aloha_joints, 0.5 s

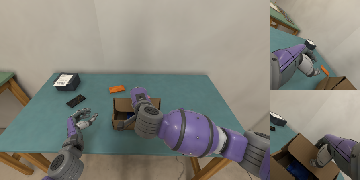R joints 53 28 -75 115 -12 -78 70, 479 -6 156, 49 0 -87, 86 16 49, 35, tips 16 25 123, 21 76 125, 4 74 125, -12 71 122. L joints -9 25 -18 121 -45 -39 146, 431 186 138, 84 -49 -25, -50 -86 0, 26, tips 15 -27 125, 21 -67 125, 4 -68 125, -13 -68 121. Torso joints 538. Base. Head 0 42. Camera 88 0 580, 74 0 -67, 0 -100 0
[-0.152, 0.441, -0.309, 2.112, -0.785, -0.681, 2.541, 0.27, 0.015, -0.027, 0.125, 0.021, -0.067, 0.125, 0.004, -0.068, 0.125, -0.013, -0.068, 0.121, 0.922, 0.488, -1.302, 2.003, -0.215, -1.353, 1.226, 0.36, 0.016, 0.025, 0.123, 0.021, 0.076, 0.125, 0.004, 0.074, 0.125, -0.012, 0.071, 0.122, 0.538, 0.000, 0.000, 0.000, 0.000, 0.733]

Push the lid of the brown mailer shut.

[-0.150, 0.439, -0.310, 2.111, -0.785, -0.683, 2.540, 0.27, 0.016, -0.026, 0.125, 0.021, -0.067, 0.126, 0.004, -0.068, 0.125, -0.013, -0.067, 0.122, 0.810, 0.497, -1.392, 1.957, -0.578, -1.293, 1.367, 0.19, 0.015, 0.029, 0.123, 0.021, 0.070, 0.125, 0.004, 0.073, 0.125, -0.012, 0.069, 0.122, 0.538, 0.000, 0.000, 0.000, -0.001, 0.733]
